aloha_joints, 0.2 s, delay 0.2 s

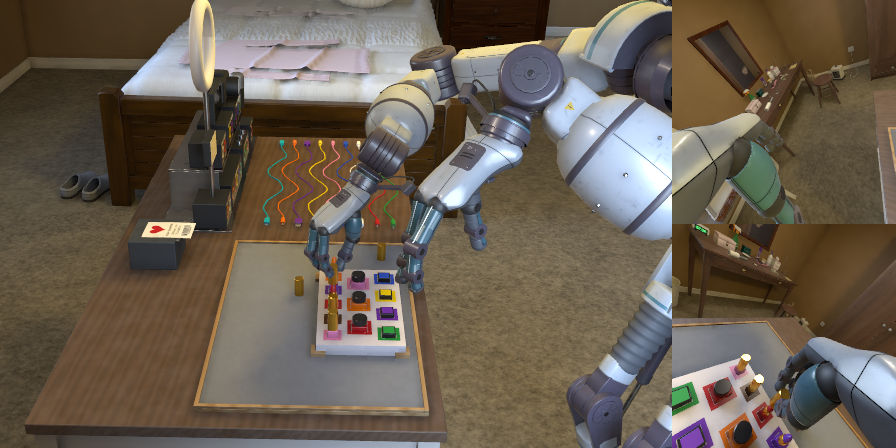R joints 81 62 -73 115 41 -60 54, 699 -253 128, 4 0 -100, 99 13 4, 7, tips 22 44 152, 34 75 154, 8 69 153. L joints 97 48 -52 109 51 -105 63, 749 258 432, 0 0 -100, -94 -34 0, 119, tips 22 14 152, 30 -130 154, 6 -130 154. Torso joints 487. Camera 1245 1068 962, -34 -82 -46, -93 38 2
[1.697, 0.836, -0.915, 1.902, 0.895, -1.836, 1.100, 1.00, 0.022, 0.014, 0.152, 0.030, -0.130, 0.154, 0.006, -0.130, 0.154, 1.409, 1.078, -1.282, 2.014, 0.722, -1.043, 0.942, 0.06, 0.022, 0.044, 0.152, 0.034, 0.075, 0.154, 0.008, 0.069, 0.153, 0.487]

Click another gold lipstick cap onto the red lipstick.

[1.697, 0.836, -0.915, 1.902, 0.895, -1.836, 1.101, 1.00, 0.022, 0.014, 0.152, 0.030, -0.130, 0.154, 0.006, -0.130, 0.154, 1.396, 1.087, -1.282, 2.027, 0.688, -1.034, 0.956, 0.00, 0.023, 0.064, 0.145, 0.031, 0.062, 0.149, 0.008, 0.062, 0.149, 0.487]
